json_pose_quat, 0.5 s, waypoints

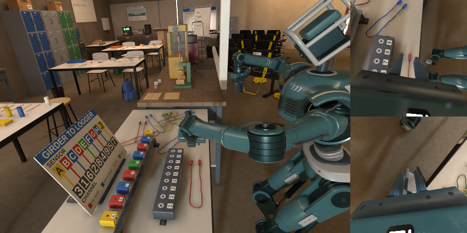R 318 -410 219, -8 6 -99, 65 76 -1, 29. L 515 129 152, 5 -65 -76, -100 -7 -1, 29. Base. Camera 359 938 672, 25 -87 -42, -97 -25 -6
{"right": {"position": [0.318, -0.410, 0.219], "rotation": [0.050, -0.346, -0.937, -0.014], "gripper": 0.029}, "left": {"position": [0.515, 0.129, 0.152], "rotation": [0.234, 0.685, -0.641, 0.255], "gripper": 0.029}, "base": [0.000, 0.000, 0.000]}

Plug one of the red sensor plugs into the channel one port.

{"right": {"position": [0.318, -0.409, 0.219], "rotation": [0.050, -0.345, -0.937, -0.013]}, "left": {"position": [0.516, 0.132, 0.062], "rotation": [0.225, 0.766, -0.482, 0.361]}}
